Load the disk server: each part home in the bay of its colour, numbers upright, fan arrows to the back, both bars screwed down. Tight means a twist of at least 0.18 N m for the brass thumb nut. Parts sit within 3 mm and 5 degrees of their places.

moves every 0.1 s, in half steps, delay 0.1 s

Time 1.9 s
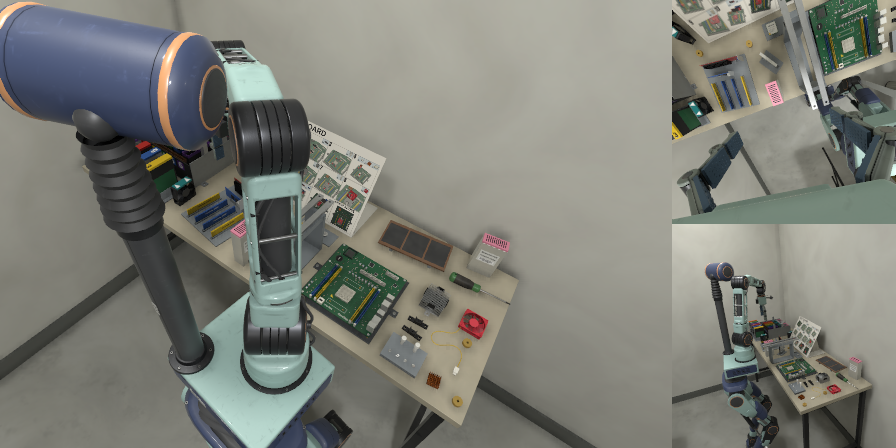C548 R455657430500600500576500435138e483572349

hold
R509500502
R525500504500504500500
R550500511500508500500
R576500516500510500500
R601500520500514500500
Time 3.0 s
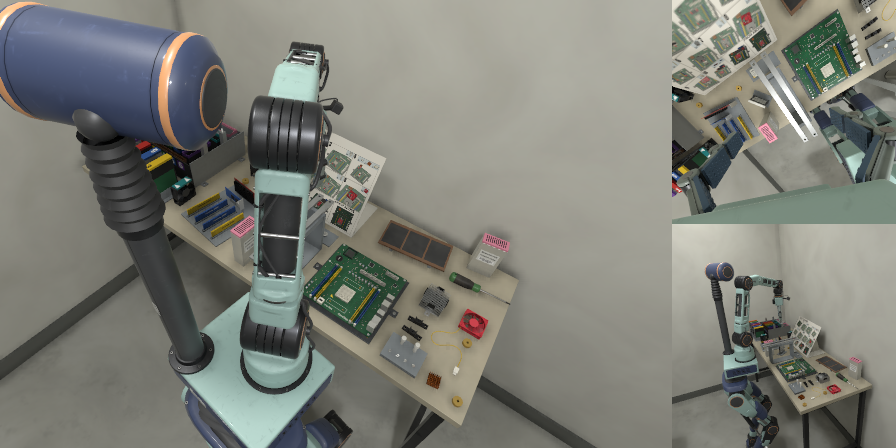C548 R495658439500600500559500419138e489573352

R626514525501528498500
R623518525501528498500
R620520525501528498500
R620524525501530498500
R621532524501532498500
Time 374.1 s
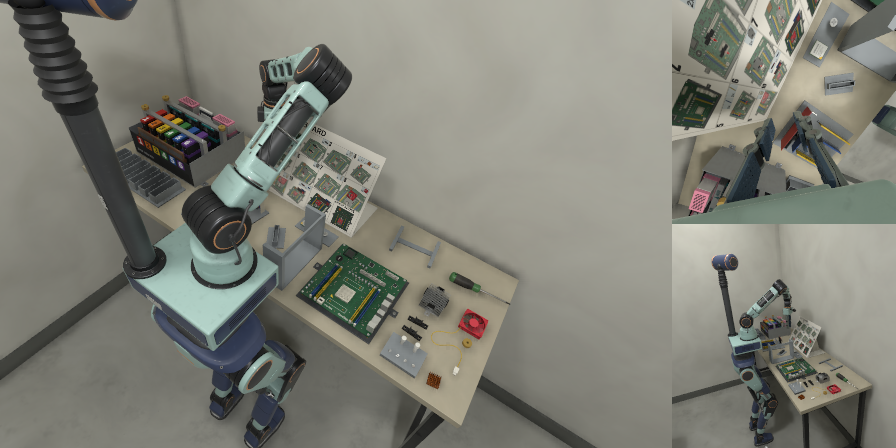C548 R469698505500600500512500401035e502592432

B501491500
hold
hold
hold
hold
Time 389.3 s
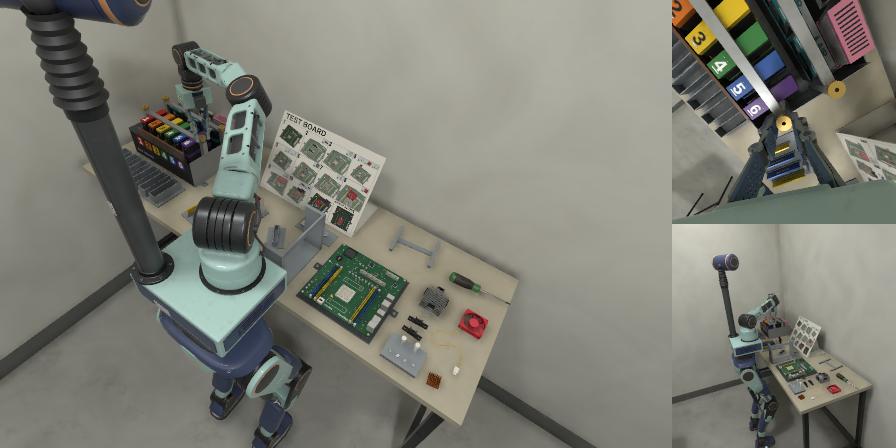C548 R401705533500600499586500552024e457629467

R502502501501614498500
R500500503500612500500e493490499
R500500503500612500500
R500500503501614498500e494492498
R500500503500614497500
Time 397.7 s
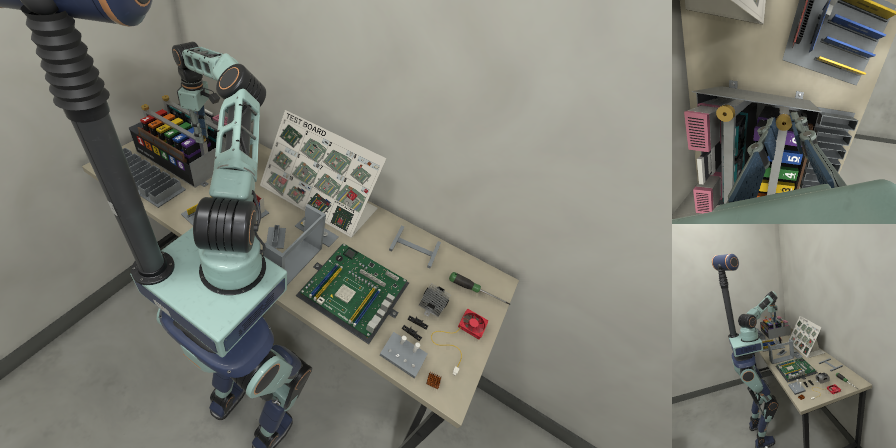C548 R401705533500600499475499403024e453621465

R500498503502532501500
hold
hold
R500498503500500500510
hold
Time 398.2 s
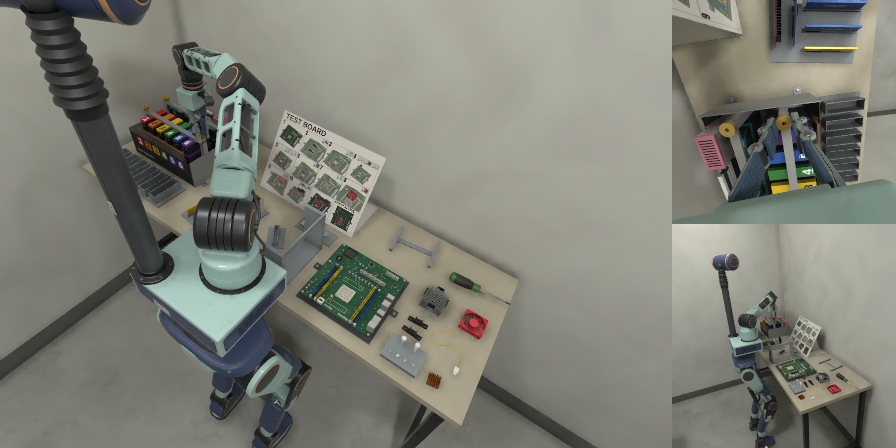C548 R401705533500600499455499411024e453621465

hold
hold
R500502500500498500500
R500500500500476500500
R500500500500448500500
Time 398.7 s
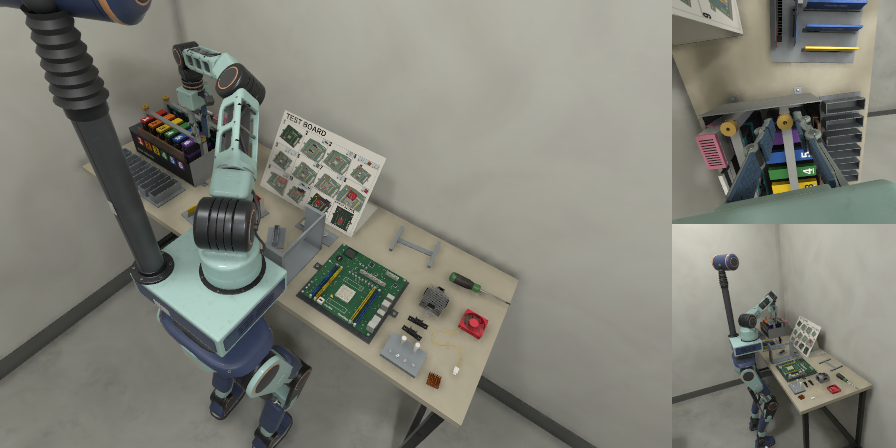C548 R401705534500600500457499410035e452621465

R501500498500420500500
R501500498500400500500e510512503
R500500500500390500500
R500500500500386500500
R500500500500386500500e510514503
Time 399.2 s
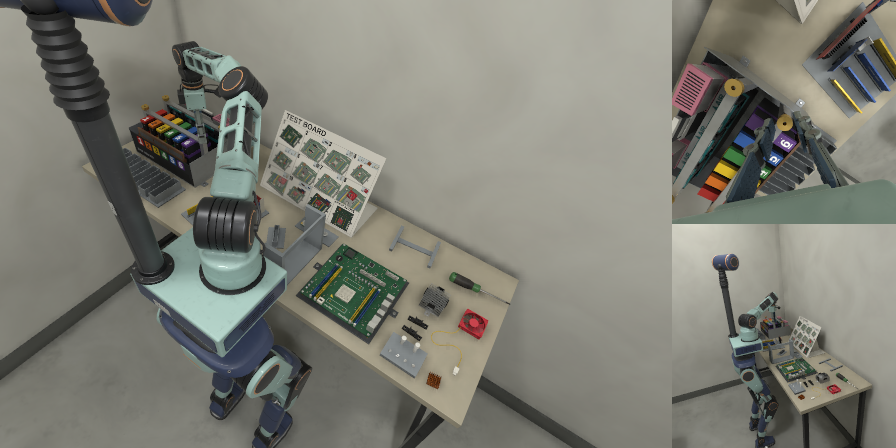C548 R401705534500600500541500409035e454623465

R500500500500388500500
R500502500500388500500
R498500499499386502500e505512504
R500500500499388502500
R502500501500390500500e505514504
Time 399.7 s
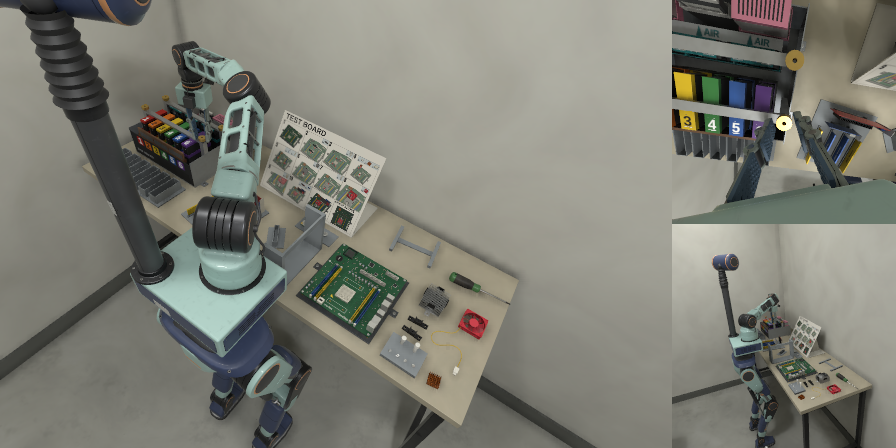C548 R401705534500600499600500493035e456626466

R500500500500386500500
R500500500500386500500
R500500500500386500500e507512501
R500500500500388500500
R500500500500390500500
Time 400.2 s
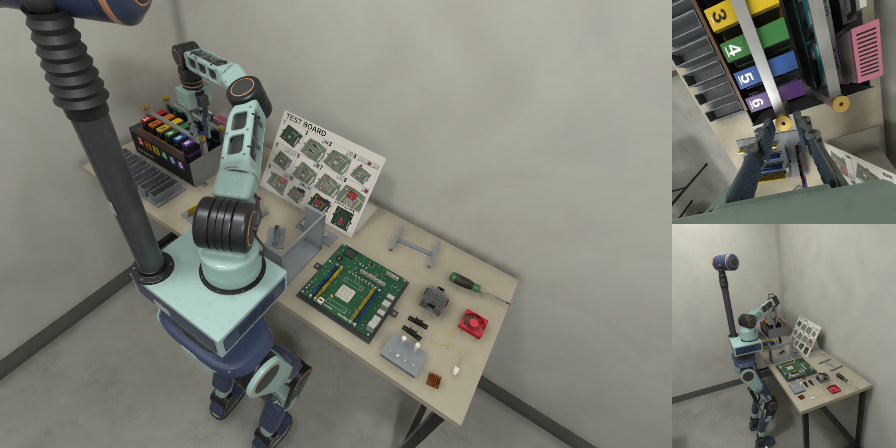C548 R401705534500600500554500584035e457629467

R498500499500388500500
R500500500500388500500e503512502
R500500500500388500500
R500500500499386502500
R500500500499386502500e502508501
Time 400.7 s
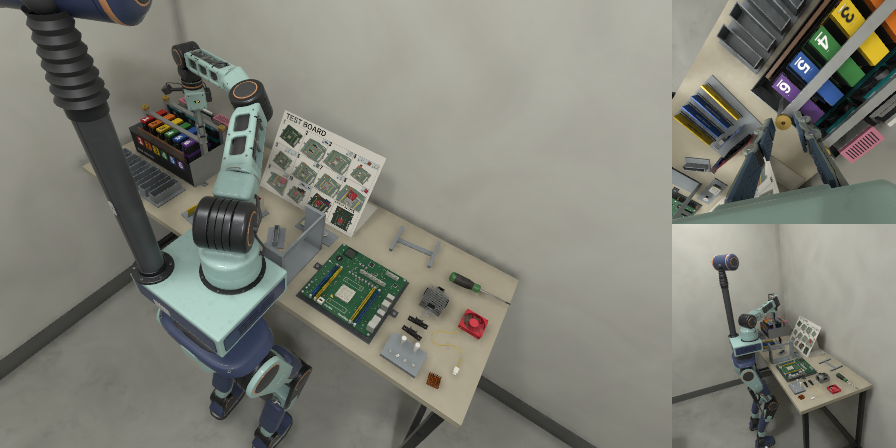C548 R401705534500600500453500588035e458632467

R500502500500386500500
R500500500502390501500e505510504
R500498500502404501500
R500500500500422500486
R500500500500452500500
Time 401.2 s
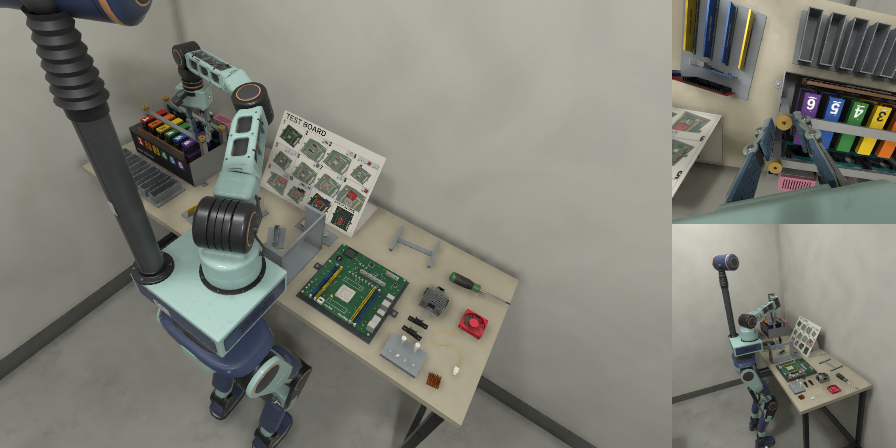C548 R401705534500600500400500508035e459634468

hold
R500500500500498500500
R500500500500502500500
R500500500500524500494
R500500500500552500500e499502502
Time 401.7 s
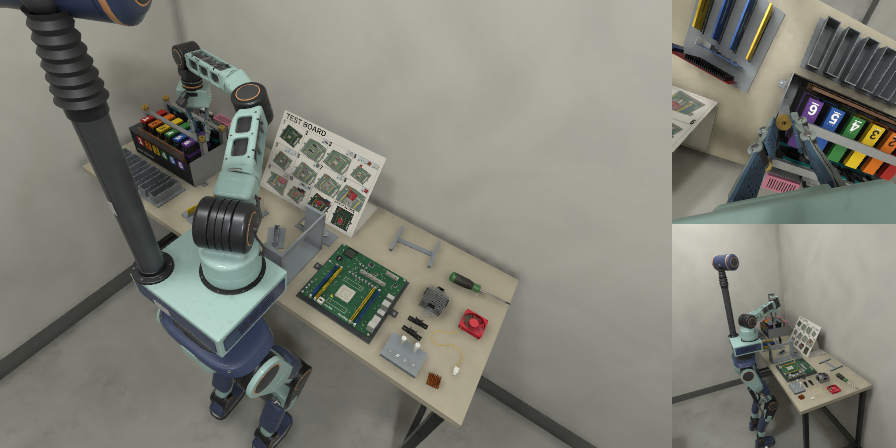C548 R401705534500600500400500497025e458634468

R500500500500578500500
R500500500500600500500
R500500500500612500500e496494502
R500500500498612499500
R500500500498614499500
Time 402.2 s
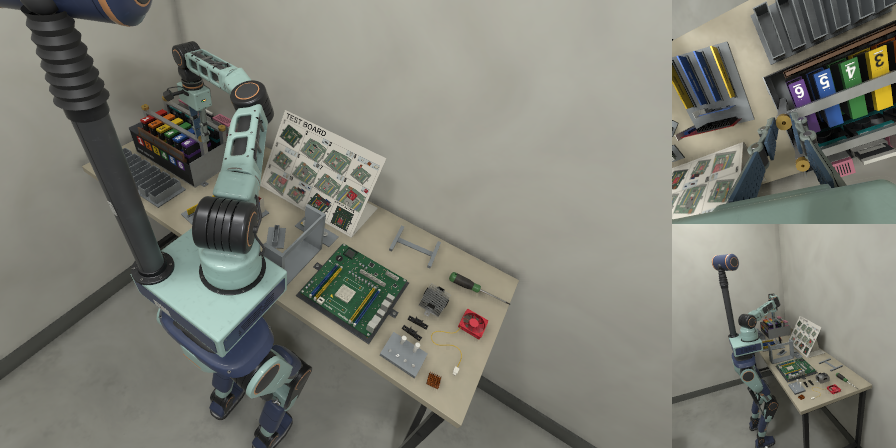C548 R401705534500600500432500573024e458632467

R500500500500614497500e494494498
R499500502500612497500
R499500502500616500500
R499500502500614500500e500494497
R500500503500614500500
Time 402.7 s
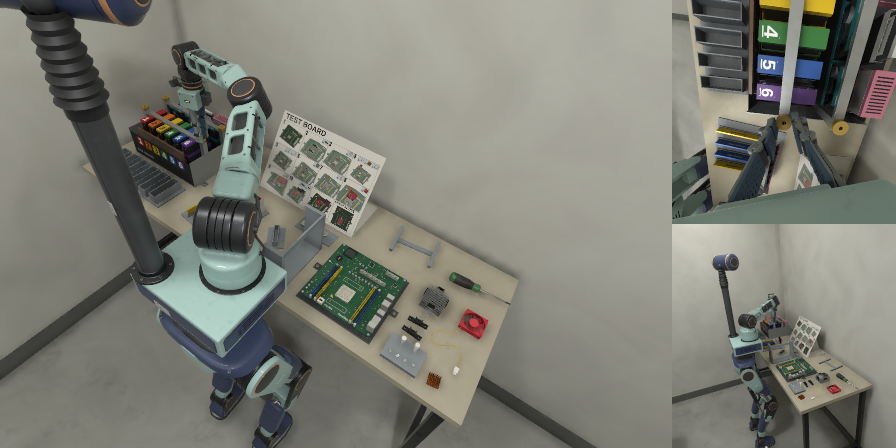C548 R401705533500600500533500594024e457630467

R500500503500612500500
R500500503501612498500e497492498
R500500503501614498500
R500500503501614498500
R500500503501614498500e498492496
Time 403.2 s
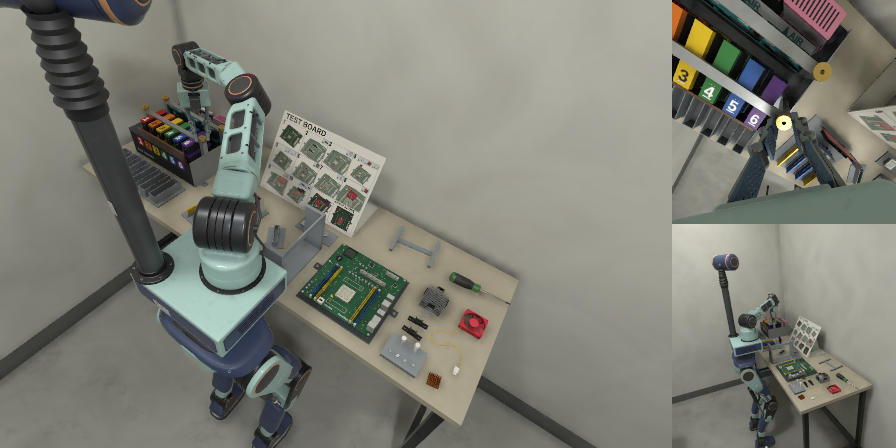C548 R401705533500600499599500517024e456628467

R500500503501614498500
R500500503501614498500
R500500503501614498500
R500500503501612498500e495490496
R500500503501614498500
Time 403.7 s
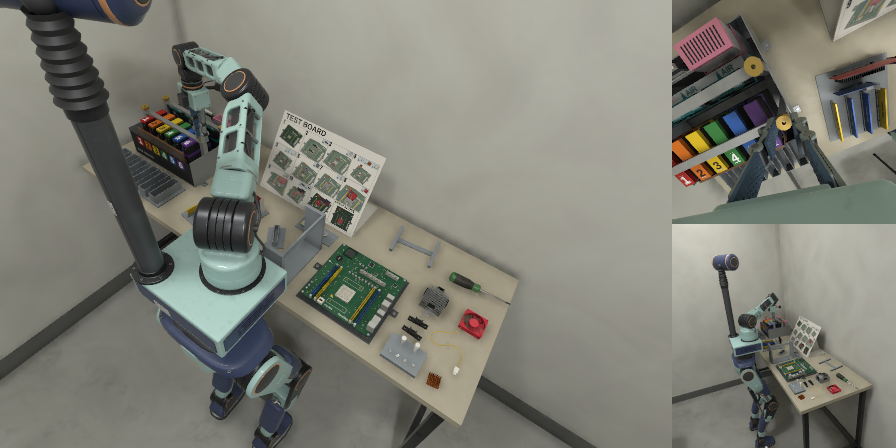C548 R401705533500600500562500421024e455624466

R500500503500614500500
R500500503500612500500e492488497
R500500503500598500500
R500500503501576498500
R500500503501546498500
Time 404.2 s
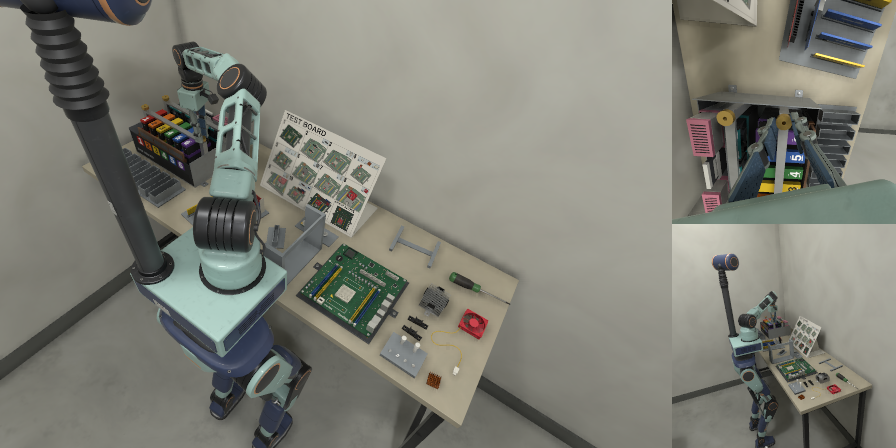C548 R401705533500600500468500405024e453621465

R500500503500518500500
hold
hold
R502500501500498500510
hold
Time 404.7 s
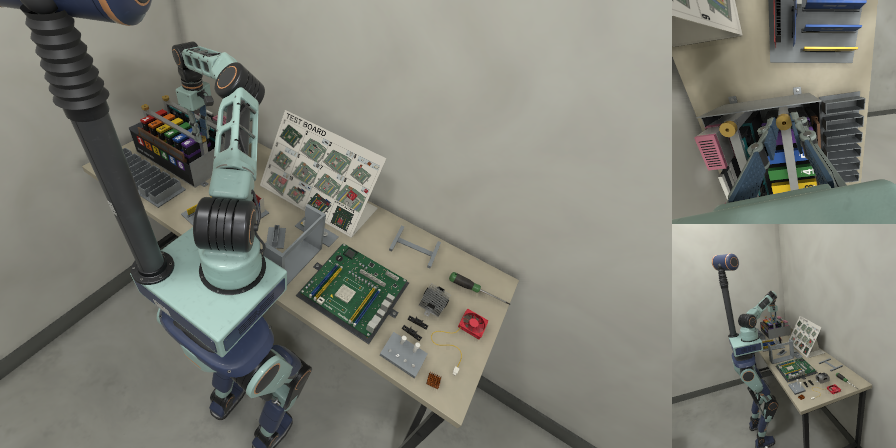C548 R401705533500600500455500411024e452620464

hold
R500500500
R500500500500490500500
R500500500500464500500e506508502
R500500500500434500500
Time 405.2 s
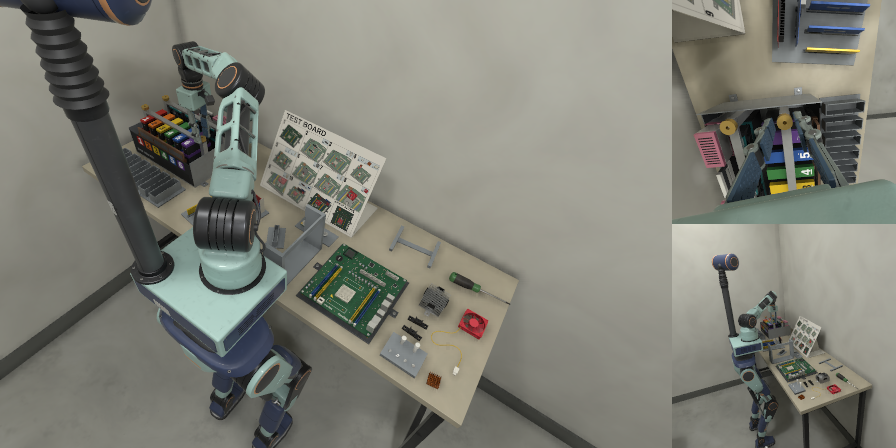C548 R401705534500600500461500408035e452621464

R500500500500408500500
R500500500500392500500e509514505
R500500500500388500500
R500502500500388500500
R500500500499386502500e508514503
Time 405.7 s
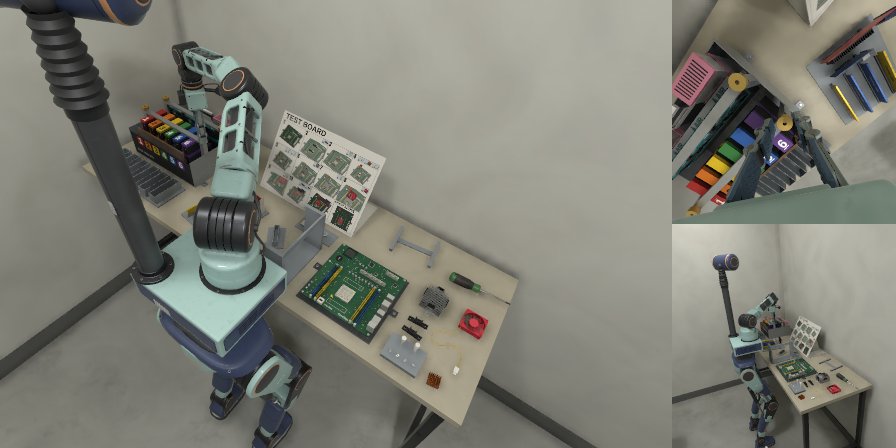C548 R401705534500600500551500414035e454624465

R500500500499388502500
R500500500500388500500
R498500499500386500500e509516502
R500502500500386500500
R502502501500388500500
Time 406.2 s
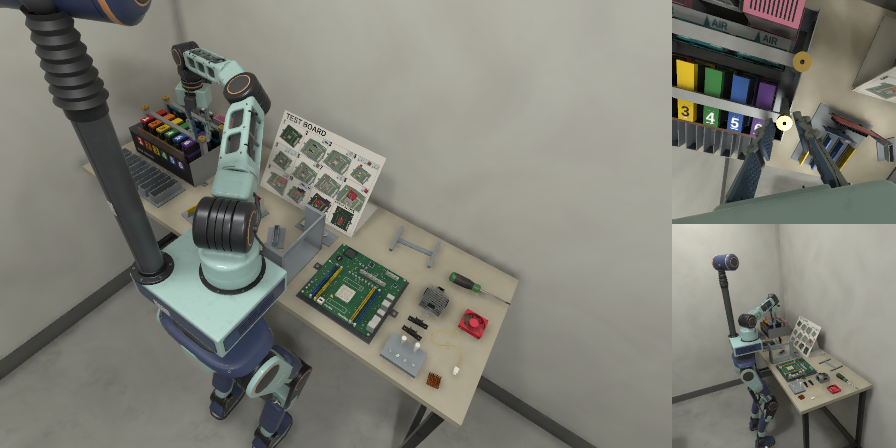C548 R401705534500600500600500504035e456627466

R500500500500388500500
R498500499500388500500e506512502
R500500500500388500500
R500500500500388500500
R500500500500388500500e503512502
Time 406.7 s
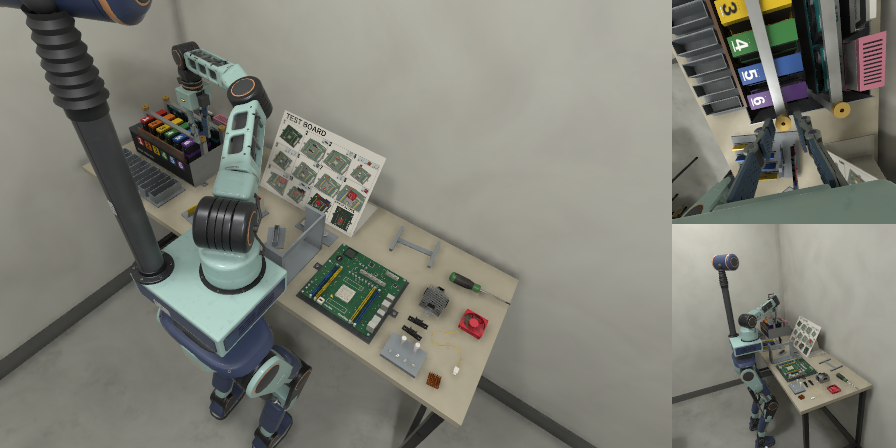C548 R401705534500600500545500589035e457630467

R500500500500388500500
R500502500500386500500
R498500499500386500500e503512502
R500500500500386500500
R502500501500388500500
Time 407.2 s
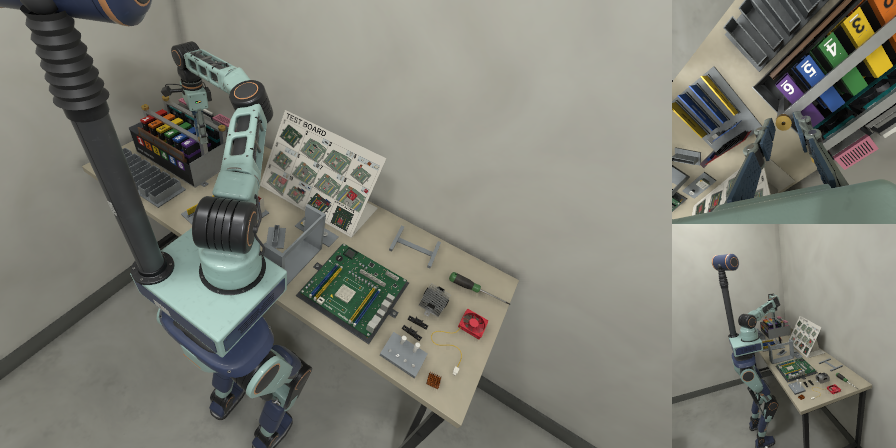C548 R401705534500600500443500582035e458632468

R500500500500386500500
R500500500500394500500e500510503
R500500500499410502500
R500500500499436502486
R501500498500468500500
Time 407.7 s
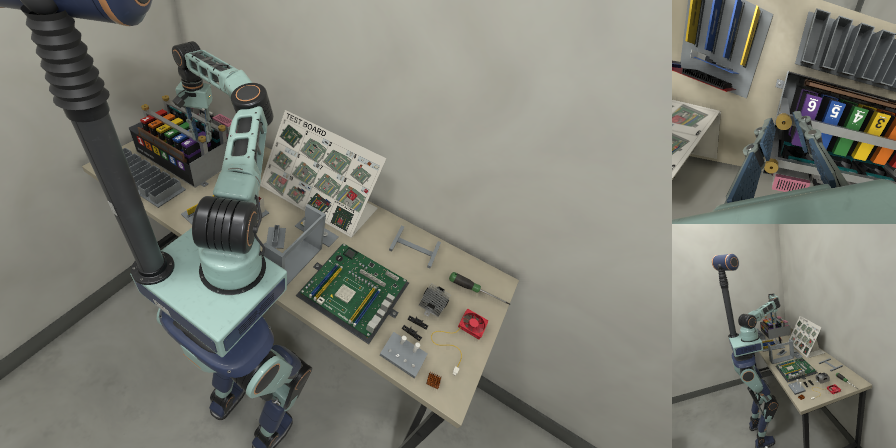C548 R401705534500600500400500502035e458634468

hold
hold
hold
R500500500500502500494
R500500500500512500500
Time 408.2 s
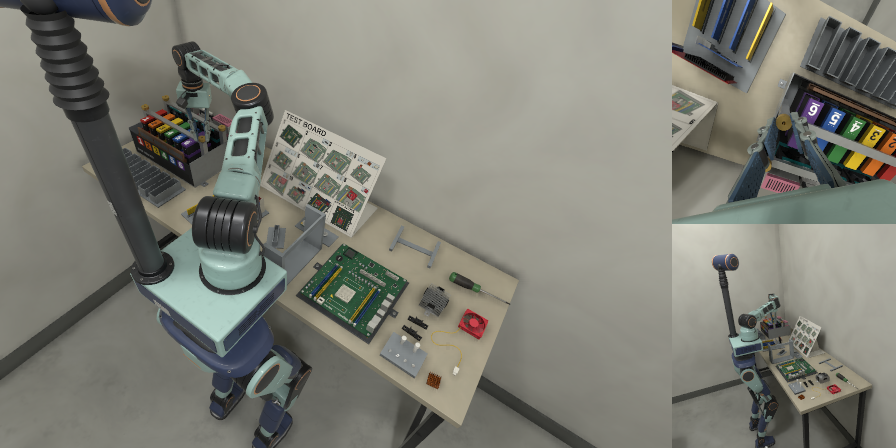C548 R401705534500600500400500494025e459634468

R500500500500536500500
R502500501500566500500e499500502
R502500501500590500500
R500500500501608498500
R500500500500614497500e494494498
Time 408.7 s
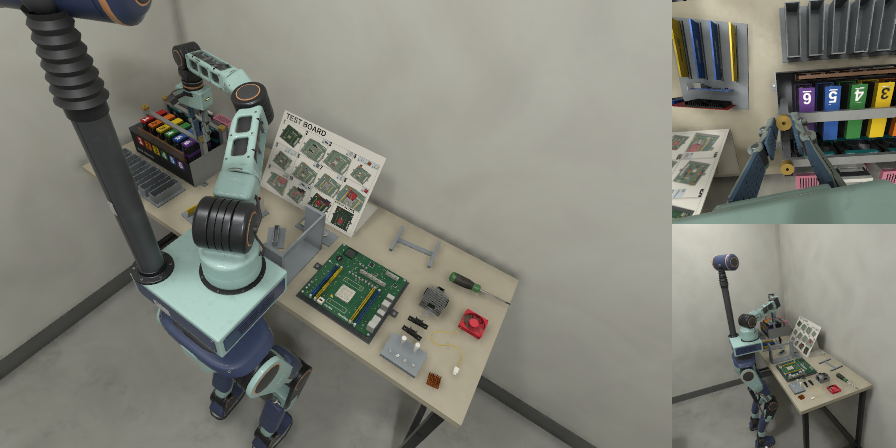C548 R401705534500600500413500549024e459633468

R500500500498612499500
R502500501500612500500
R502500501500612500500e497494500
R499500502498612499500
R499500502498612499500
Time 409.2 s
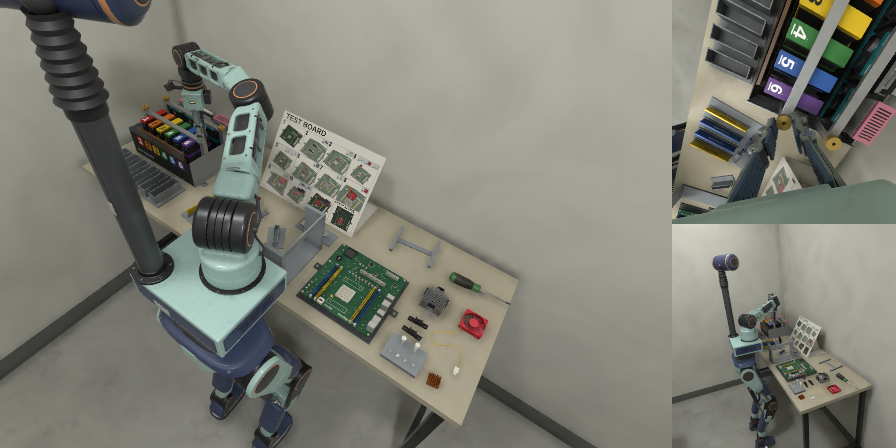C548 R401705534500600500500500600024e458631467

R499500502501616498500e496494499
R500500503501614498500
R500500503500612500500
R500500503500612500500e497490498
R500500503501612498500
